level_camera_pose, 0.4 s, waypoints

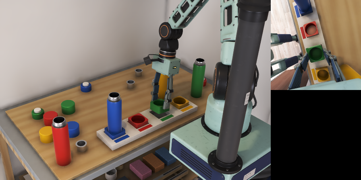R 110 771 1196, -10 98 -19, -61 9 79, 58. Base. Camera 864, 1 52 86, 100 -1 0
R528693549490598481439509579058 B500500500

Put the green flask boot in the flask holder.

R528694549490598481439509579049
